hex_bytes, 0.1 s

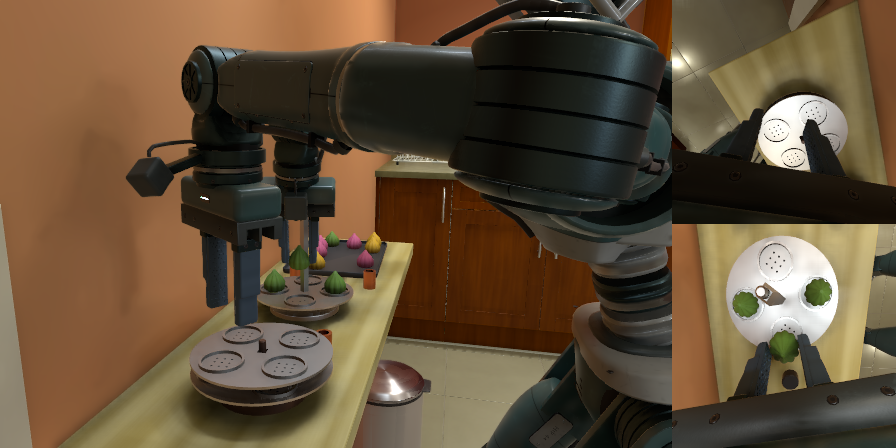R -56 218 783, 0 98 21, 100 0 -1, 31. L -102 185 483, -2 100 1, -65 -2 76, 46. Base. Camera 1188, 0 21 98, 100 -1 0

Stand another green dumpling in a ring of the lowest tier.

7EE80B83D800800800B9D800800800800800800945800800800
